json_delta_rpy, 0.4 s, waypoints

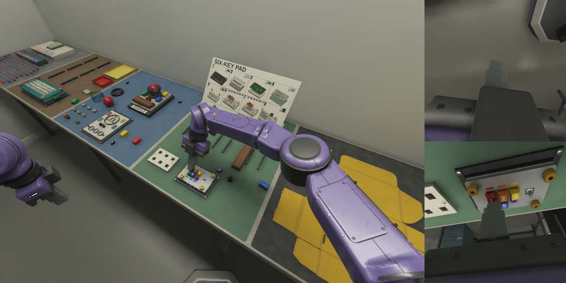R 509 91 61, -36 21 -91, -51 -86 0, 0. L 333 441 150, 0 -1 -100, -77 -64 0, 0. Base. Camera 130 3 638, 66 1 -75, 2 -100 0

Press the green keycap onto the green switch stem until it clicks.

{"right": {"position": {"x": 21.8, "y": -115.8, "z": 23.9}, "rotation": {"roll": -0.3, "pitch": -2.1, "yaw": 28.4}}, "left": {"position": {"x": -1.3, "y": -0.8, "z": 1.1}, "rotation": {"roll": 0.1, "pitch": -0.1, "yaw": 0.0}}, "base": {"forward": -0.1, "left": 0.0, "turn_left": 0.0}}
